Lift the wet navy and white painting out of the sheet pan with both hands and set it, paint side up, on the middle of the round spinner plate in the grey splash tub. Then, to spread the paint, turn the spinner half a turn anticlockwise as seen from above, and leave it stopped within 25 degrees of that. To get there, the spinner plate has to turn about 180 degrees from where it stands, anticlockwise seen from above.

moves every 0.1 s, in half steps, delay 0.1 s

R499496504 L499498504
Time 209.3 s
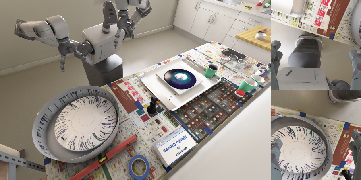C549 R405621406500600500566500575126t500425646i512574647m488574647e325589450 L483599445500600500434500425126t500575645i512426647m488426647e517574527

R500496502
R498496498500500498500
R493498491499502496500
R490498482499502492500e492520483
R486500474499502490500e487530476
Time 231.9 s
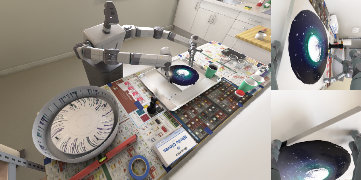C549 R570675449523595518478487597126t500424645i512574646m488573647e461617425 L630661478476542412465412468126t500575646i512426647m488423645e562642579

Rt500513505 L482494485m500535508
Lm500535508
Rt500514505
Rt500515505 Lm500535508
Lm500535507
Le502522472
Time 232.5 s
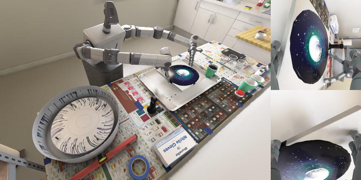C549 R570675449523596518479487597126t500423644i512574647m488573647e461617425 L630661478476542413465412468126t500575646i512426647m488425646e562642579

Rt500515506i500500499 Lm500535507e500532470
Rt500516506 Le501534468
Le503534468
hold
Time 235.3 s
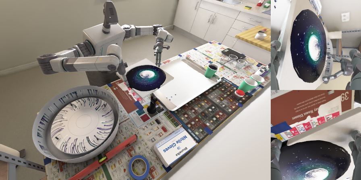C549 R483649406522595521469486594126t500424645i512574647m488573647e377610391 L540635442481539410470410468126t500575646i512426647m488426647e561637585

R403490442500484500500e434544507 L378492434490498511500
R404494436500484498500e442550508 L379492428
R408494434500484498500 L385490425491498509500
R411492429500484498500 L388490419e490462387
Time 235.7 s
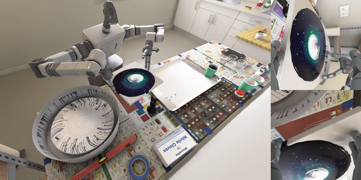C549 R462649392521595522466486593126t500424645i512574647m488573647e360619394 L519635430481538409472410468126t500575646i512426647m488426647e562629570

R417492428500484498500 L394490418489498508500
R422492424498484500500 L399490415489498508500m500532507
R424494421498484500500 L403494412488498510500
R425492417500484500500 L404492408e459502377
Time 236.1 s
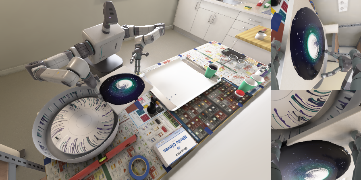C549 R444648375520595522463486592126t500424645i512574647m488573647e351626397 L499634415482537409473409469126t500575646i512426647m488426647e559622548

R424494421500484498500 L404492410489498508500e452504382
R422494424498484498500 L399490413489498508500e445508387
R420496426498484498500 L397494417488498510500e439518390
R417494428498484500500 L396492421486500510500e432520397
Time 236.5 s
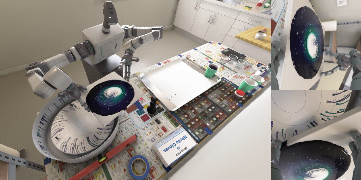C549 R427649356519596523460486591126t500424645i512574647m488573647e348629398 L481635398482535408476408470126t500575646i512426647m488426647e550620526

R413498431500484500500 L392496422486500510500e425524401
R414500439500484498500t500515504e506484499 L395498429e422526408
R415502445e506476501 L394502432489498508500e417526414
R420500452498486498500e508474499 L402502440
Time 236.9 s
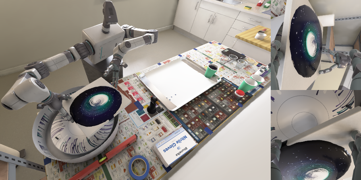C549 R408650339518595524457486589126t500424645i512574647m488573647e348627399 L462635384481532407478407472126t500575646i512426647m488426647e536620508

R427502459498486500500e512474498 L409502447489498507500
R436510467e515484492 L418510450
R449520475t500514505e513496494 L429520458491498507500
R469536488500486498500e509512491 L452536469491498507500m500531507
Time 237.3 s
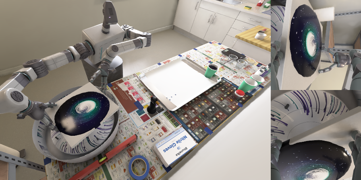C549 R392652328517596523456486589126t500425645i512574646m488573647e348624399 L445638374482531407479406473126t500575646i512426647m488426647e521622496

R490546503e501522494 L474546482
R504550513500488498500t500516505e496526497 L491548491
R508544515e494522499 L493544495
R508530513e498512498 L493532493
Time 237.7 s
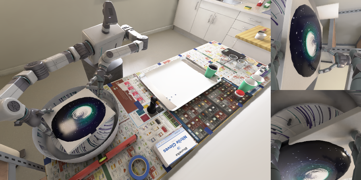C549 R387662325517596523455486588126t500424645i512574646m488573647e347628399 L440648371482531407479406472126t500575646i512426647m488426647e517627493

R506518513e503506496 L491518493
R506508513t500516505e505500497 L489506492
Re505498495
L493492493
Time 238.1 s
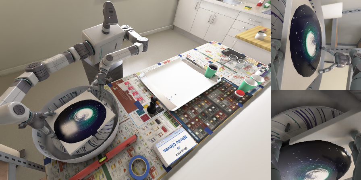C549 R387668325517596523455487588126t500425645i512574646m488573647e346631399 L439654371482531407479406473126t500575646i512426647m488426647e517630492

hold
hold
R508496513 L493496493
R508500515t500516506 L493500493
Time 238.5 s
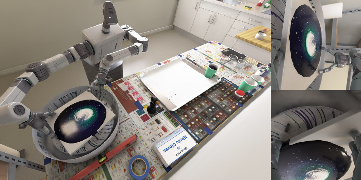C549 R387668325517596523455487588126t500425645i512574646m488573647e346631399 L440654371482531407479406473126t500575646i512426647m488426647e517630492

R508506515 L493506493
R508510513 L493510493
R508514513 L493512493
R508514515 L493512493m500530507
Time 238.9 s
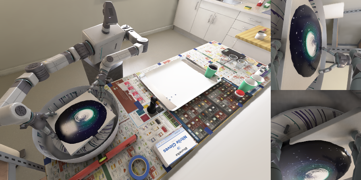C549 R387670325517596523455487588126t500425646i512574646m488573647e346632399 L440656371482531407479406472126t500575646i512426647m488426647e517631492

R508512515t500515505 L491510493
R508508513 L491506493
R508504513t500514504 L491502493
R507500511 L493498495
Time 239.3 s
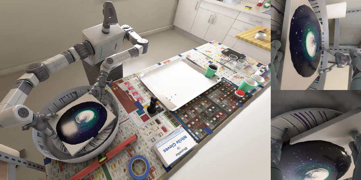C549 R387674325517596523455487588126t500425646i512574646m488573647e345633400 L440660371483531407479406472126t500575646i512426647m488426647e517634492

R505496507502490498500t500513504 L496496499
R502492502504490501500 L500494502
R500490500504490501500 L503492505
R498490498504490501500t500510503 L503492507m500524505
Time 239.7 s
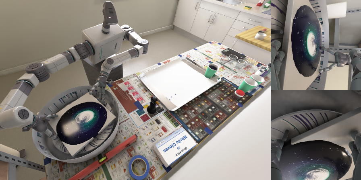C549 R387674324516596524454485588126t500427647i512574646m488573647e346632399 L440661372482531406479406473126t500575646i512426647m488431649e518635493

R496492497t500508502 L501492508m500519504
R496494499t500505501 L501494506m500513503
R498494502t500502501 L503494505m500506501
R497494504t500499500 Lm500501500
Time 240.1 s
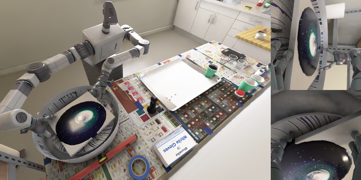C549 R386674323515595526452483586123t500433648i512574646m488573647e349630397 L441660373482529406481405475123t500575646i512426647m488444652e520636494

R499494504t500497499 L502494502m500497499
Rt500496498 Lm500494499
Rt500496498 Lm500492498
Rt500495498 Lm500487496
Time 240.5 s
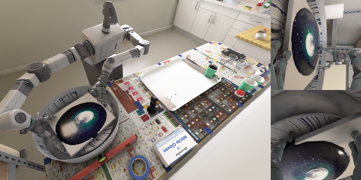C549 R386674322515595527451484586126t500431648i512574646m488573647e350630397 L441660373482527406481405476124t500575646i512426647m488442652e520637494

Rt500496499 Lm500488496
Rt500496499 Lm500491496
R499494506 L501496504m500495498
R501494508 L501494506
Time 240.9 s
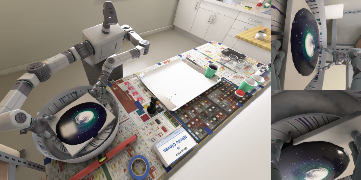C549 R386674322515595527451484585126t500426646i512574646m488573647e350630397 L441660373482527406482405476126t500575646i512426647m488429648e520637494

R503494508
hold
L499496504
hold
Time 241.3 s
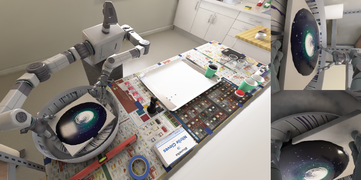C549 R386674323515595527451484586126t500424645i512574646m488573647e349630397 L442660374482527406482405476126t500575645i512426647m488426647e521637494

R499494504 L499494504e494492497
R497486506 L497488506
R497476506 L495476505
R497460508 L493460509
R497446508 L493446509
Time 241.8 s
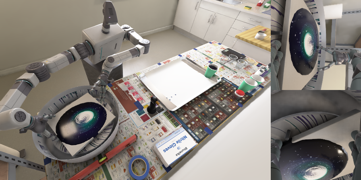C549 R386672323515595527451484586126t500424645i512574646m488573647e349629397 L441658374482527405482405476126t500575645i512426647m488426647e521635494

R495436509498502502500 L490434511
R495432509498504502500 L488428512e492460499
R505426505493506503500e515468496 L493422521e499454504
R519418497487510506500e521460497 L501412533
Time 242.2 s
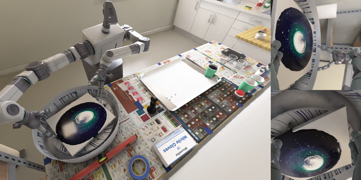C549 R385660324515596525452484586126t500424645i512574646m488573647e350627397 L439646375482527406482405476126t500575645i512426647m488426647e520629495

R545422484479514509500e529458494 L521424549
R573444468472518510500e545468482 L541448566
R595468457470520510500e555476480 L554480574
R600484454471520508500 L558496575
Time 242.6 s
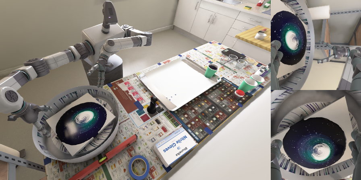C549 R393646319511599511461494592126t500424645i512574646m488573647e354620396 L443632385482527405481405476126t500575645i512426647m488426647e526620500

R598488453471520506500 L558502573
R598490451471520506500 L560506575
R598492453471520504500 L558508575e559512567
R600496452469520504500 L560510577e556510573
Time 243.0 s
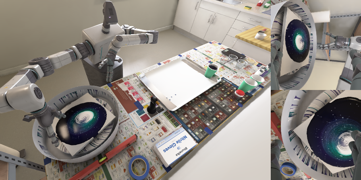C549 R416644307505599488476513596126t500424645i512574646m488573647e369614392 L457633401482527405482405476126t500575645i512426647m488426647e543623516

R598504451469518502500 L562512577e555512581
R596510453469518502500 L564512578e552516586
R589520456472516500500 L562510575e546514589
R580530461474516498500 L560510573e540514590
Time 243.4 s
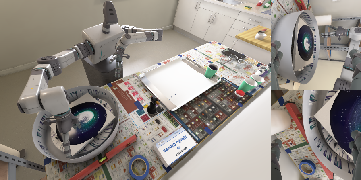C549 R434646297500595470487530594126t500424645i512574646m488573647e380612390 L469635415482527405482405476126t500575645i512426647m488426647e552624529

R559536470480512499500 L550508562e531510581
R541542482486508500500 L539506550
R520536491490504499500 L525502534
R506526499 L513500520
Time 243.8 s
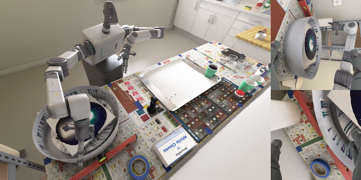C549 R447653290497590457495543590126t500424645i512574646m488573647e391614389 L480638427482527405482405476126t500575645i512426647m488426647e559626546

R500510502 L505498511
hold
hold
hold
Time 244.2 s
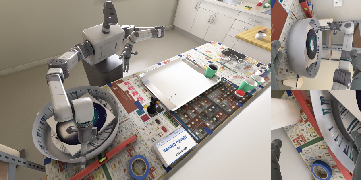C549 R448657289497589455496545589126t500424645i512574646m488573647e390615389 L481638430482527406482405476126t500575645i512426647m488426647e560627550

R497498504 L500498502
R497502504
R497510504
R499524504
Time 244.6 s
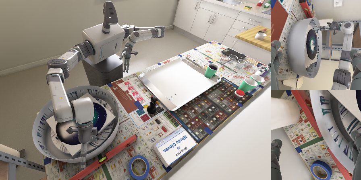C549 R448658289497589455496545589126t500424645i512574646m488573647e390615388 L482638429482527406482405476126t500575645i512426647m488426647e560627550

R499538506
R501542506
R501540508
R508528515
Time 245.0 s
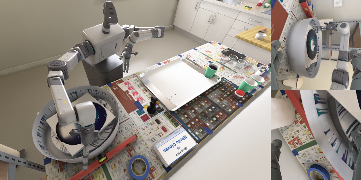C549 R448666289497589455496545589126t500424645i512574646m488573647e389618388 L482638429482527406482405476126t500575645i512426647m488426647e560627550

R513514524
R520502529500498500500
R526496532500498502500
R532494533500496502500
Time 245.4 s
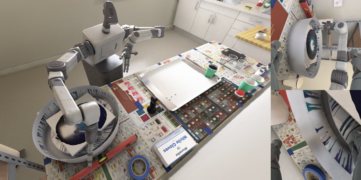C549 R452670293497589455495545589126t500424645i512574647m488573647e387619388 L481638430482527406482405476126t500575645i512426647m488426647e560627550

R535494537500496502500
R534496543498494502500e510490501
R535496549498494502500
R534494557500492502500
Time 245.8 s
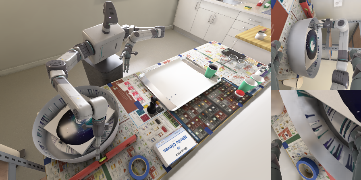C549 R460670302498589454491546588126t500424645i512574647m488573647e387617388 L482638429482527406482405476126t500575645i512426647m488426647e560627550

R537496568500492502500
R533496577499490504500
R530496585499490504500
R521496594501488504500
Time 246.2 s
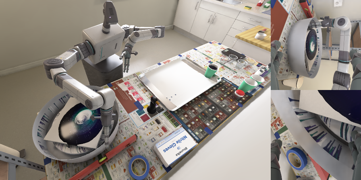C549 R466670314499588453485546587126t500424645i512574647m488573647e385616389 L482638429482527406482405476126t500575645i512426647m488426647e560627550

R514496601501488504500e483488506
R501496605501486504500
R490498610501486504500
R473500607503486507500
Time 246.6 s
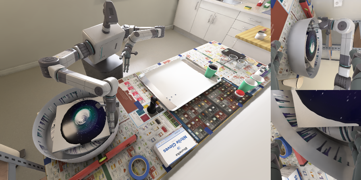C549 R469670334500588453475545586126t500424645i512574647m488573647e379613390 L482638430482527406482405476126t500575645i512426647m488426647e560627550

R461500606505484507500e449524505
R448498596505482505500e438536507
R435500590503482505500e431534514
R426500580503480507500e424538520
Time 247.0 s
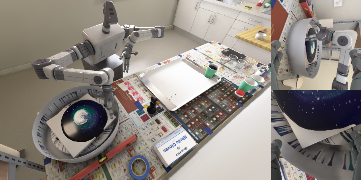C549 R460671355503589455464542583126t500424645i512574647m488573647e367618392 L482638429482527406482405476126t500575645i512426647m488426647e560627550

R419500569503478507500e424552524
R415500555505478507500
R413500540503478505500
R417498529503476505500
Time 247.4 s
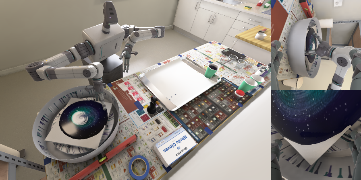C549 R444671368506590458450539577126t500424645i512574647m488573647e349629398 L481638430482527406482405476126t500575645i512426647m488426647e560627550

R418498521501476504500
R424498509501478504500
R429498502499478504500e448546553
R440498498499478504500
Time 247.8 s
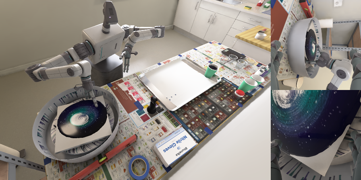C549 R428672371511591460437537568126t500424645i512574647m488573647e333643409 L481638430482527406482405476126t500575645i512426647m488426647e560627550

R446498494500480502500
R453498491500482502500
R459496490500484502500
R467496491498486502500
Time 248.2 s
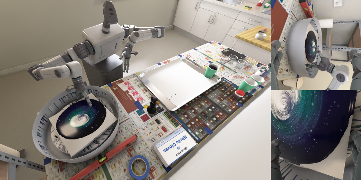C549 R417672370515591462427537558126t500424645i512574647m488573647e325650420 L481638429482527406482405476126t500575645i512426647m488426647e560627550

R473496490498488502500
R477498491498490502500
R481496491500492500500
R485496494500494500500
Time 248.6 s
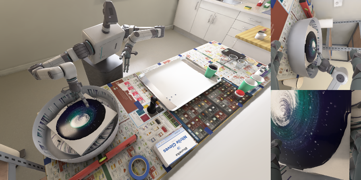C549 R412672367517591462422536551126t500424645i512574647m488574647e322653425 L481638429482527406482405476126t500575645i512426647m488426647e560627550

R490496497498496500500
hold
R498496502500498500500
hold
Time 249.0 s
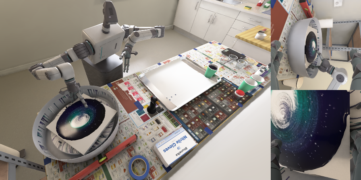C549 R410672366519591462421537549126t500424645i512574647m488574647e321655427 L481638429482527406482405476126t500575645i512426647m488426647e560627550

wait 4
R500498502
hold
hold
hold
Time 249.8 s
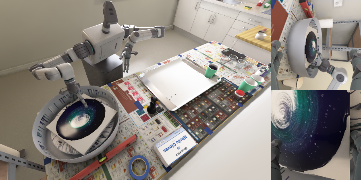C549 R410672366519591463421537549126t500424645i512574647m488574647e321655427 L482638429482527406482405476126t500575645i512426647m488426647e560627550

R499488506
R497478508
R495460509
R495444509
R499422510
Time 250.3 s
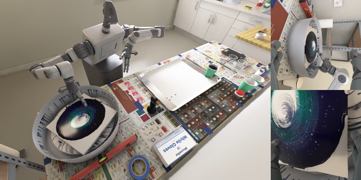C549 R409668367519591463421537549126t500424645i512574647m488574647e321654427 L481638429482527406482405476126t500575645i512426647m488426647e560627550

R498406512e515454466
R488398516e512456471
R474400527e507464481
R461408535e501472494 Le502502500
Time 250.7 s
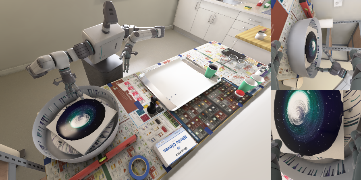C549 R408651369519591463421537549126t500424645i512574647m488574647e323647422 L482638429482527406482405476126t500575645i512426647m488426647e560627550

R454420540e493474509
R454436538e488478514
R461452533e488482516
R472468524e490486513
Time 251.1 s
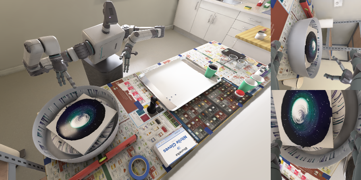C549 R399634377519591462421537549126t500424645i512574647m488574647e321642424 L482638429482527406482405476126t500575645i512426647m488426647e560626550

R484482516e495490507
R493490509
hold
hold
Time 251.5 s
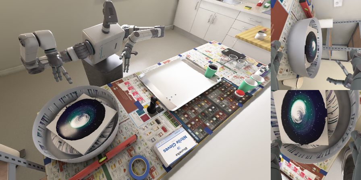C549 R396631379519591463421537549126t500424645i512574647m488574647e320641426 L482638429482527406482405476126t500575645i512426647m488426647e560627550

hold
hold
R500496502
hold
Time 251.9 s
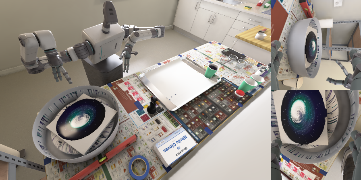C549 R396631379519591463421537549126t500424645i512574647m488574647e320641426 L481638429482527406482405476126t500575645i512426647m488426647e560627550

hold
hold
R499496504
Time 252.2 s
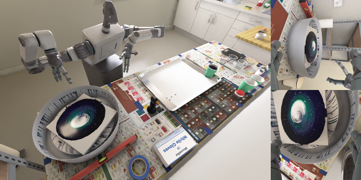C549 R396631379519591463421537549126t500424645i512574647m488574647e320641426 L481638429482527406482405476126t500575645i512426647m488426647e560627550

done
